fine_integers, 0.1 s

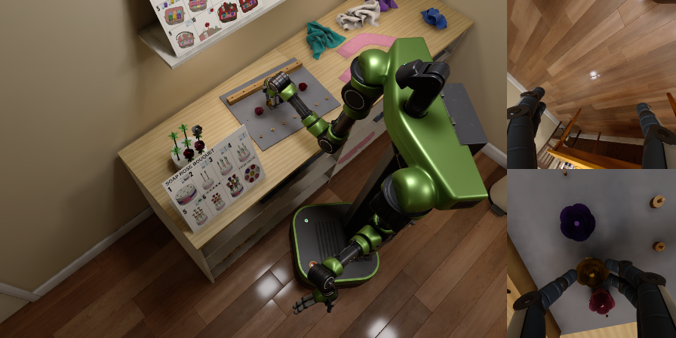R 355 -557 877, 0 0 -100, -34 94 0, 37, tips 0 -28 145, 12 27 147, -12 26 146. L 281 427 804, 33 34 -88, -94 6 -33, 126, tips 0 75 145, 12 -74 147, -12 -74 147. Base. Camera 546 596 2367, -4 -46 -88, -100 8 1
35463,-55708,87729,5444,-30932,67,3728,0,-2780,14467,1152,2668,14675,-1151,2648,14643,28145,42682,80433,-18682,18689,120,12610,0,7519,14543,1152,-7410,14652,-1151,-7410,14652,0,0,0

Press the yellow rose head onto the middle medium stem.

35741,-55525,89353,5452,-30918,40,2228,0,-1879,14266,1152,1778,14481,-1152,1858,14460,28142,42687,80427,-18686,18680,104,12610,0,7519,14543,1151,-7410,14652,-1152,-7410,14652,-7,-30,5
